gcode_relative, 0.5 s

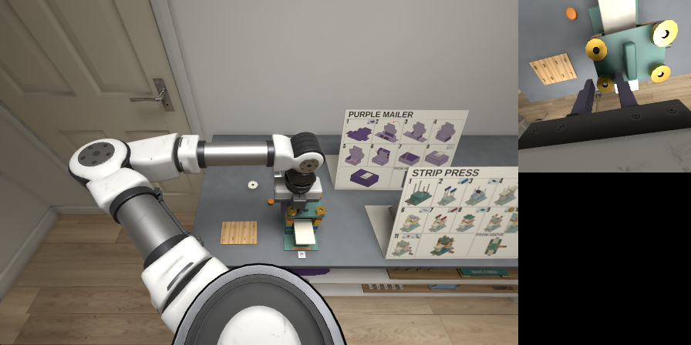R 545 -92 153, -1 0 -100, 1 -100 0, 36. Base. Head 0 50. Camera 247 0 672, 64 0 -77, 0 -100 0

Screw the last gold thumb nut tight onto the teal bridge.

G91 G1 X0.0 Y0.4 Z0.0 A-0.2 B-0.3 C56.0 S35.5
